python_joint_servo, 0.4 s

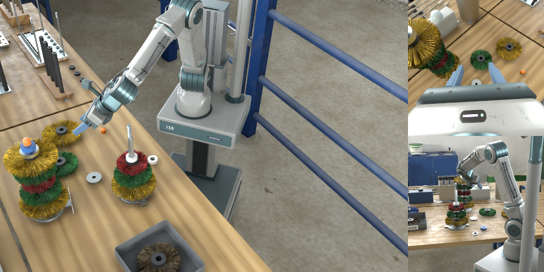R joints -8 18 -22 102 -46 52 -85, 551 -233 1043, 12 -69 -71, -98 -17 1, 59. Torso joints 441. Base. Camera 1478 436 1944, -73 -20 -65, -30 95 5
arm.servo_j([-0.147, 0.322, -0.386, 1.787, -0.796, 0.906, -1.491])
arm.gripper.move(0.059)
torso.move(0.441)
base.move(0.000, 0.000, 0.000)

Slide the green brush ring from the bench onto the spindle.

arm.servo_j([-0.087, 0.476, -0.470, 1.874, -0.872, 0.634, -1.383])
